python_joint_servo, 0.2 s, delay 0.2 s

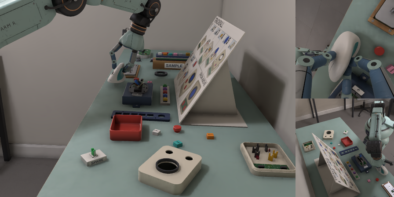R joints -34 52 41 10 91 50, 459 400 67, -35 10 -93, 89 -27 -36, 18, tips 0 -28 146, 6 10 142, -6 10 142. Torso joints 152. Base. Camera 271 -725 375, 24 91 -35, 97 -24 2
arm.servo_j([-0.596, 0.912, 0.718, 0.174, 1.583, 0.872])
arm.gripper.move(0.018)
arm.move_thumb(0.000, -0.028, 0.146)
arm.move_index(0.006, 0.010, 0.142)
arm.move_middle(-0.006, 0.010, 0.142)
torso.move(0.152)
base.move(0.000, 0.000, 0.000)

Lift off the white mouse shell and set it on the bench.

arm.servo_j([-0.588, 0.917, 0.727, 0.188, 1.564, 0.866])
arm.gripper.move(0.003)
arm.move_thumb(0.000, -0.013, 0.140)
arm.move_index(0.000, 0.000, 0.136)
arm.move_middle(0.000, 0.000, 0.137)
